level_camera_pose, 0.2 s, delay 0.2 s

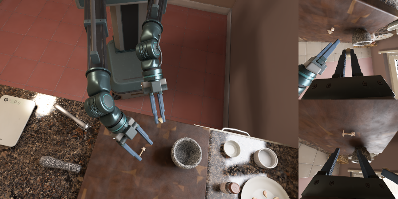R 23 682 117, 57 72 -40, 58 0 82, 57. L 75 628 212, 20 49 -85, 97 1 23, 13. Camera 796, 6 91 42, 100 -6 0
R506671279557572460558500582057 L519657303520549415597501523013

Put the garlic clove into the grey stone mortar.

R505670283558571459558500582057 L523657299520550416597500523000
